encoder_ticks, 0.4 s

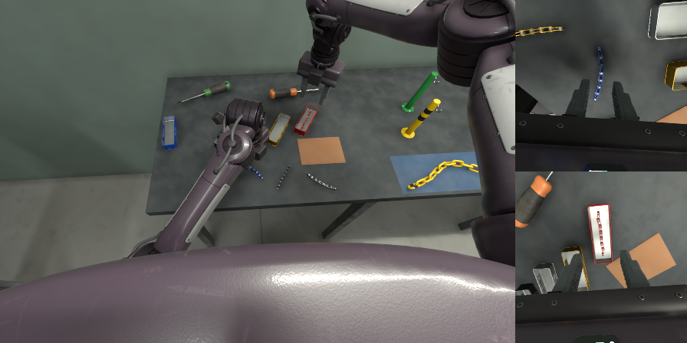R joints 98 15 -124 49 -70 26 -21, 640 -205 901, 0 0 -100, -53 -85 0, 50. L joints 15 -4 -36 94 19 -106 67, 463 -8 833, 5 -3 -100, 74 -67 6, 30. Torso joints 730. Camera 120 -5 1422, 46 -3 -89, -6 -100 0
3159,2219,639,2604,1257,2344,1804,50,2217,1998,1635,3118,2261,843,2807,30,730

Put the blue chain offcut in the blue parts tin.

3160,2220,640,2606,1257,2343,1804,50,2221,1980,1640,3031,2257,882,2799,22,730
